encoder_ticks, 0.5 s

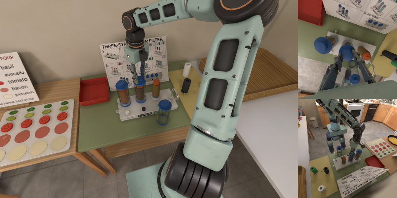R joints 41 41 63 99 -40 66 2, 519 21 221, -1 -1 -100, 52 -85 1, 36. Torso joints 384. Base. Head -15 52. Camera -8 115 714, 60 -16 -78, -26 -96 0
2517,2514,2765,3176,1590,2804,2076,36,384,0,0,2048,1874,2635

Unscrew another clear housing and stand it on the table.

2573,2623,2905,3172,1464,2882,1442,26,385,0,0,2048,1875,2634
